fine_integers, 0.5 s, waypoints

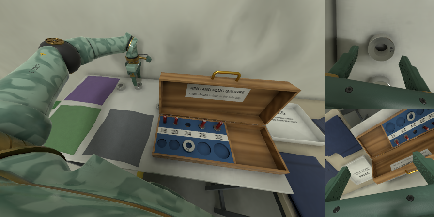R 295 -199 500, 12 1 -99, 0 100 1, 110. L 604 396 56, -1 1 -100, -97 -25 0, 72. Base. Head 23 52. Camera 146 29 480, 57 24 -78, 39 -92 0
29519,-19884,49992,-5,30181,91,11000,60378,39597,5580,-24767,19270,155,7215,0,0,0,3982,9010

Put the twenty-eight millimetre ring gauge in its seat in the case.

29517,-19899,49986,-5,30182,94,11000,59997,39497,2292,-24735,19240,137,6482,-2,0,0,3969,9029
